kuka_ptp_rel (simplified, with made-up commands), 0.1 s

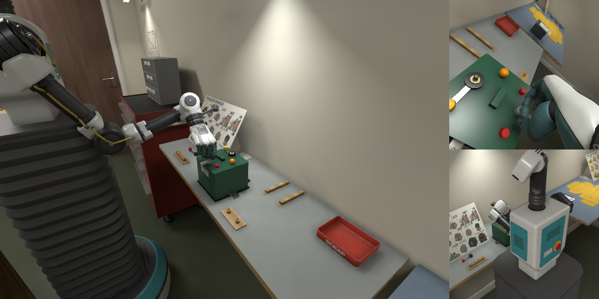R joints 23 -4 81 -41 -101 80, 481 -311 943, 0 1 -100, 4 -100 -1, 0, tips 19 41 103, 19 53 105, 6 44 63, -9 41 57, -21 41 52. Torso joints 455. Base. Camera 184 -955 1333, 44 78 -44, 86 -51 -3

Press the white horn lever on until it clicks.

PTP_REL {A1 0.53, A2 -0.06, A3 0.12, A4 0.01, A5 -0.01, A6 -0.91}
GRIP(0.1)
SET_thumb({thumb_x -1.1, thumb_y -4.5, thumb_z 2.1})
SET_index({index_x -1.2, index_y 5.8, index_z 2.1})
SET_middle({middle_x 0.0, middle_y -1.0, middle_z 2.0})
SET_ring({ring_x -0.9, ring_y -0.1, ring_z 1.1})
SET_little({little_x -0.2, little_y -0.1, little_z 1.3})
